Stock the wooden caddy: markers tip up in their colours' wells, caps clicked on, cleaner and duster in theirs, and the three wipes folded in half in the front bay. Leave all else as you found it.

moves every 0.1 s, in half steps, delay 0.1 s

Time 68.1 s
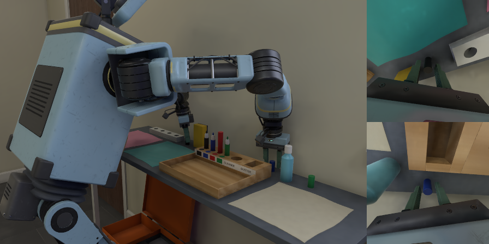C513 R584611528510598515416500554035e552517459 L507611612517599500502500600036e425542635

hold
hold
R500500500500500500478 L500500500500500500478
hold
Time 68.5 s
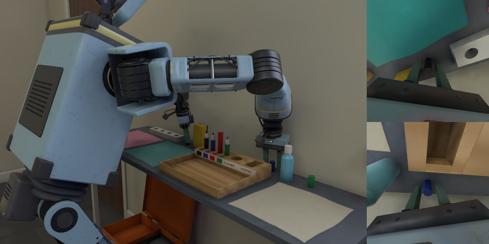C513 R584612528510598515416500555035e552517459 L507611612517599500502500600034e425542635

hold
hold
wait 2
R500490500500500500490 L500496500500500500490
R500478500 L500490500
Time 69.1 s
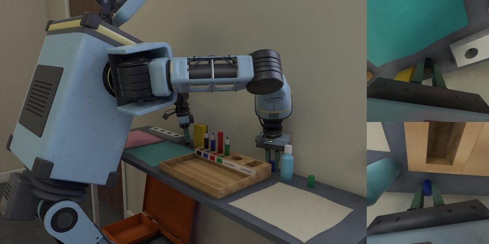C513 R584612528510598515416500554019e552517459 L507611612517599500502500600020e425542635

R500462500 L498484500
R498450500 L498480500
R496436499e496476481 L498474500
R496424497e495476476 L500468502
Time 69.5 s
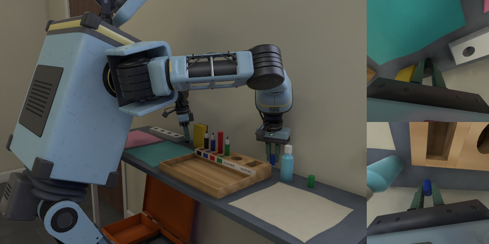C513 R584604528510598515416500555019e552513457 L506608612517599500502500600020e424541636

R494420499 L500466502
R489422502500498500500 L498466500
R476436509500494500500 L498466500
R460450516500490502500 L498466500
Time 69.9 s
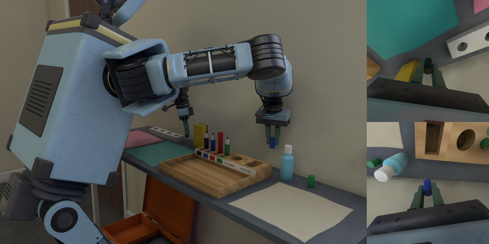C513 R582587528510598515416500554019e550507452 L506601612517598500502500600020e424537637

R444466523498484502500 L496468497
R430478531500480500500 L495468495
R424486533500480500500 L491470494
R422486533500480500500e500490518 L489470492500502500500
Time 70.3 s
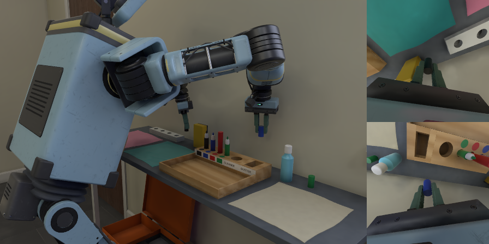C513 R570578533508598516410500544019e549501452 L505593612517598500502500600020e423534638

R422486533500480500500e500490520 L490472488500504500500
R422490533500478500500e499486524 L489476485500504500500
R421492535500478502500e499486533 L483480482500506502500
R423490539500480500500e499488543 L484474480500506500500
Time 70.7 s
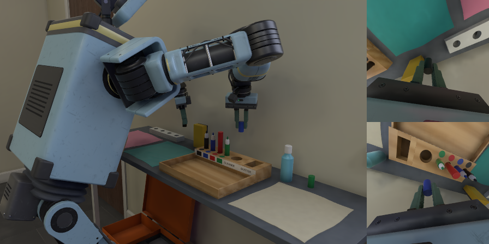C513 R553576540506598517404501530019e549498457 L503588609517599500504500600020e422532639

R426498542500482500500 L484478480500506500500
R432506541500482502500 L481484482
R445506538500486502500 L485484483498504500500
R459512530500490500500 L489486485
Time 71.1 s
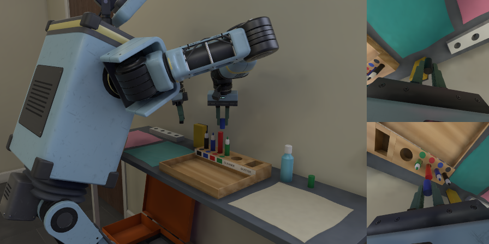C513 R536575549503599517401500515019e549496467 L499583605517599499508500600020e420529640

R475516521502494500500 L492490490500502500500
R487518512 L493494493500502500500
R497512505 L497496495
hold
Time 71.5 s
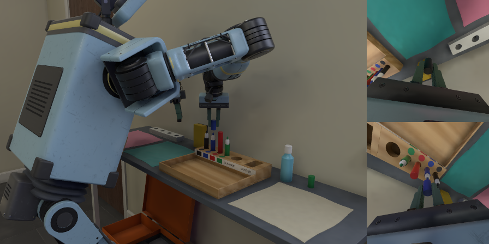C513 R530578554502598517401500510019e548496474 L497580603517598498511500599020e419528640

hold
hold
R500504500
R500508500
R500512500
